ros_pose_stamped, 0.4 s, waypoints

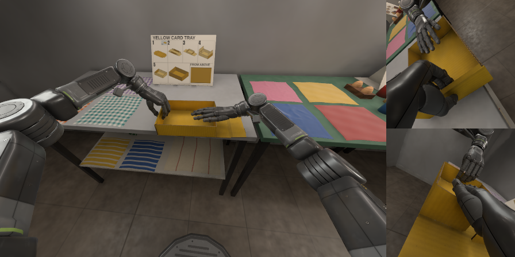R 595 -19 835, -15 46 -87, 6 89 46, 26, tips 51 105 74, 26 139 102, 4 153 102, -18 145 97, -40 123 85. L 606 217 883, 0 0 -100, -2 100 0, 3, tips 16 -42 122, 22 -60 125, 4 -60 124, -13 -60 121, -27 -60 108. Base. Head 6 36. Camera 162 10 1267, 70 9 -71, 10 -99 -2
right_pose: {position: {x: 0.5952, y: -0.0194, z: 0.8351}, orientation: {x: -0.009, y: -0.968, z: -0.239, w: 0.081}}
right_gripper: {position: 0.0262}
right_thumb: {thumb_x: 0.0509, thumb_y: 0.1050, thumb_z: 0.0745}
right_index: {index_x: 0.0262, index_y: 0.1389, index_z: 0.1025}
right_middle: {middle_x: 0.0039, middle_y: 0.1533, middle_z: 0.1022}
right_ring: {ring_x: -0.0179, ring_y: 0.1446, ring_z: 0.0974}
right_little: {little_x: -0.0398, little_y: 0.1226, little_z: 0.0855}
left_pose: {position: {x: 0.6063, y: 0.2174, z: 0.8832}, orientation: {x: -0.010, y: 1.000, z: -0.001, w: 0.000}}
left_gripper: {position: 0.0034}
left_thumb: {thumb_x: 0.0161, thumb_y: -0.0416, thumb_z: 0.1222}
left_index: {index_x: 0.0221, index_y: -0.0598, index_z: 0.1247}
left_middle: {middle_x: 0.0039, middle_y: -0.0601, middle_z: 0.1245}
left_ring: {ring_x: -0.0128, ring_y: -0.0602, ring_z: 0.1210}
left_little: {little_x: -0.0274, little_y: -0.0600, little_z: 0.1085}
base: {forward: 0.0000, left: 0.0000, turn_left: 0.000}
head: {pan: 0.106, tilt: 0.627}

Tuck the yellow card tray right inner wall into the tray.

right_pose: {position: {x: 0.5944, y: -0.0192, z: 0.8307}, orientation: {x: -0.009, y: -0.968, z: -0.239, w: 0.082}}
right_gripper: {position: 0.0258}
right_thumb: {thumb_x: 0.0499, thumb_y: 0.1050, thumb_z: 0.0745}
right_index: {index_x: 0.0267, index_y: 0.1398, index_z: 0.1004}
right_ring: {ring_x: -0.0179, ring_y: 0.1447, ring_z: 0.0973}
right_little: {little_x: -0.0397, little_y: 0.1229, little_z: 0.0852}
left_pose: {position: {x: 0.6059, y: 0.2179, z: 0.8729}, orientation: {x: -0.011, y: 1.000, z: 0.000, w: -0.001}}
left_gripper: {position: 0.0000}
left_thumb: {thumb_x: 0.0199, thumb_y: -0.0684, thumb_z: 0.1079}
left_index: {index_x: 0.0204, index_y: -0.0426, index_z: 0.1177}
left_middle: {middle_x: 0.0043, middle_y: -0.0521, middle_z: 0.1212}
left_ring: {ring_x: -0.0124, ring_y: -0.0577, ring_z: 0.1200}
left_little: {little_x: -0.0273, little_y: -0.0590, little_z: 0.1082}
